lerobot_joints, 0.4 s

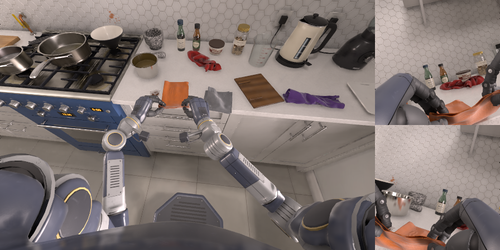R joints 51 19 -98 109 147 35 -108, 488 55 507, 56 52 -65, 74 3 67, 0, tips 15 40 124, 23 54 125, 6 55 125, -10 43 56, -22 41 51. L joints 9 -11 5 117 61 -42 -35, 484 156 503, 60 -48 -64, -74 -3 -67, 0, tips 15 -39 124, 24 -53 126, 5 -52 125, -10 -43 56, -22 -42 51. Torso joints 599. Base. Head 6 57. Camera 101 7 970, 54 5 -84, 10 -100 0
{"right_j1.pos": 51.1, "right_j2.pos": 18.9, "right_j3.pos": -98.2, "right_j4.pos": 109.4, "right_j5.pos": 147.2, "right_j6.pos": 34.6, "right_j7.pos": -108.2, "right_grip.pos": 0, "right_thumb_x.pos": 15.4, "right_thumb_y.pos": 40.2, "right_thumb_z.pos": 123.6, "right_index_x.pos": 23.1, "right_index_y.pos": 53.7, "right_index_z.pos": 125.2, "right_middle_x.pos": 5.7, "right_middle_y.pos": 54.5, "right_middle_z.pos": 124.5, "right_ring_x.pos": -10.0, "right_ring_y.pos": 43.0, "right_ring_z.pos": 55.9, "right_little_x.pos": -21.6, "right_little_y.pos": 41.4, "right_little_z.pos": 51.0, "left_j1.pos": 9.2, "left_j2.pos": -11.0, "left_j3.pos": 5.2, "left_j4.pos": 117.2, "left_j5.pos": 61.2, "left_j6.pos": -41.7, "left_j7.pos": -35.3, "left_grip.pos": 0, "left_thumb_x.pos": 15.5, "left_thumb_y.pos": -39.5, "left_thumb_z.pos": 123.9, "left_index_x.pos": 23.7, "left_index_y.pos": -53.0, "left_index_z.pos": 125.6, "left_middle_x.pos": 5.4, "left_middle_y.pos": -52.5, "left_middle_z.pos": 124.6, "left_ring_x.pos": -9.9, "left_ring_y.pos": -43.3, "left_ring_z.pos": 55.6, "left_little_x.pos": -21.7, "left_little_y.pos": -41.7, "left_little_z.pos": 50.7, "t1.pos": 599.5, "forward.pos": 0.0, "left.pos": 0.0, "turn_left.pos": 0.0, "pan.pos": 5.6, "tilt.pos": 57.3}

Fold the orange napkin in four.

{"right_j1.pos": 52.0, "right_j2.pos": 18.5, "right_j3.pos": -99.0, "right_j4.pos": 108.9, "right_j5.pos": 146.3, "right_j6.pos": 33.8, "right_j7.pos": -107.7, "right_grip.pos": 0, "right_thumb_x.pos": 17.7, "right_thumb_y.pos": 58.8, "right_thumb_z.pos": 116.2, "right_index_x.pos": 21.3, "right_index_y.pos": 44.6, "right_index_z.pos": 121.8, "right_middle_x.pos": 5.6, "right_middle_y.pos": 46.4, "right_middle_z.pos": 120.4, "right_ring_x.pos": -10.1, "right_ring_y.pos": 43.3, "right_ring_z.pos": 55.6, "right_little_x.pos": -20.9, "right_little_y.pos": 41.2, "right_little_z.pos": 51.2, "left_j1.pos": 8.5, "left_j2.pos": -11.3, "left_j3.pos": 5.8, "left_j4.pos": 116.5, "left_j5.pos": 62.2, "left_j6.pos": -41.1, "left_j7.pos": -36.4, "left_grip.pos": 0, "left_thumb_x.pos": 17.7, "left_thumb_y.pos": -59.7, "left_thumb_z.pos": 115.7, "left_index_x.pos": 20.9, "left_index_y.pos": -41.4, "left_index_z.pos": 120.6, "left_middle_x.pos": 5.2, "left_middle_y.pos": -44.1, "left_middle_z.pos": 120.3, "left_ring_x.pos": -10.0, "left_ring_y.pos": -43.5, "left_ring_z.pos": 55.4, "left_little_x.pos": -21.0, "left_little_y.pos": -40.9, "left_little_z.pos": 51.3, "t1.pos": 619.3, "forward.pos": 0.0, "left.pos": 0.0, "turn_left.pos": 0.0, "pan.pos": 5.6, "tilt.pos": 57.3}
